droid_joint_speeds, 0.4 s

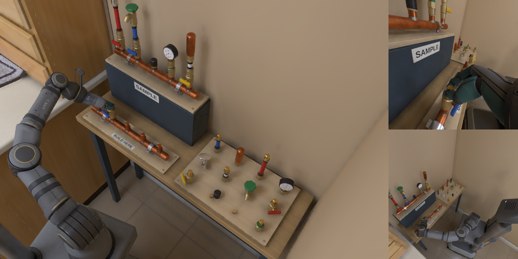R joints 103 -71 97 65 20 83 129, 532 200 129, 54 -16 -83, -22 -97 4, 6, tips 17 29 104, 19 47 104, 8 49 103. Torso joints 503. Base. Camera -172 -410 1105, 58 21 -78, 38 -92 4

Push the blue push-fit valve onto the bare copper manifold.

[0.01, 0.00, -0.01, -0.02, -0.01, 0.01, -0.01, 1.00, 0.000, 0.000, 0.000, 0.000, 0.000, 0.000, 0.000, 0.000, 0.000, -0.001, 0.000, 0.000, 0.000]
